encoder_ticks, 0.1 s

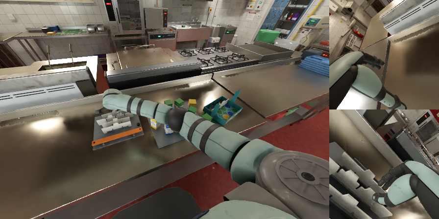R joints 72 7 -51 55 47 -84 83, 631 43 92, 7 0 -100, 100 -1 7, 16, tips 13 25 104, 17 53 105, 4 54 105. L joints 130 113 -112 111 -133 95 -148, 420 504 335, 0 0 -100, -77 -64 0, 81, tips 13 10 103, 18 -89 104, 3 -90 105. Torso joints 296. Base. Head -22 41. Camera 110 -29 567, 65 -28 -71, -37 -93 3
2870,2130,1472,2678,2577,1088,2987,16,13,25,104,17,53,105,4,54,105,3530,3330,770,3308,537,3134,367,81,13,10,103,18,-89,104,3,-90,105,296,0,0,2048,1798,2515

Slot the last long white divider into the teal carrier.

2871,2123,1467,2659,2570,1105,2982,16,13,25,104,17,53,105,4,54,105,3530,3329,770,3308,537,3134,367,81,13,10,103,18,-89,104,3,-90,105,296,0,0,2048,1800,2515
